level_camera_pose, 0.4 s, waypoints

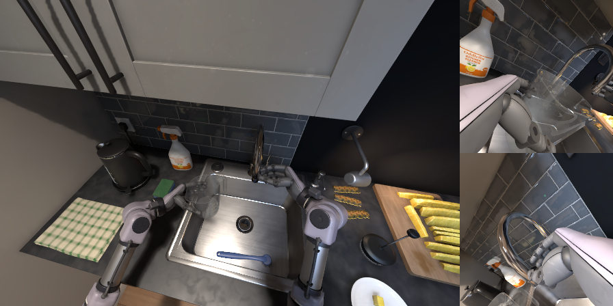R 115 468 348, -94 20 27, 28 0 96, 12, tips 14 33 124, 22 60 126, 5 59 125, -12 60 122, -31 61 109. L -110 587 321, 93 37 -7, -8 1 -100, 96, tips 15 9 123, 26 -110 122, 5 -106 126, -16 -103 122, -39 -98 105. Base. Head 12 46. Camera 1615, 0 72 69, 100 0 0
R529617337406520527528500596012t500500500i500500500m500500500r500500500l500500500 L472647330593537493492501400096t500500500i500500500m500500500r500500500l500500500 B500500500 E500500

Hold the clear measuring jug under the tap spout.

R528617337406520526527500596012t501500500i500500499m500501500r500501500l500501500 L473647330593537493492501400087t500478501i499529506m500526500r499505501
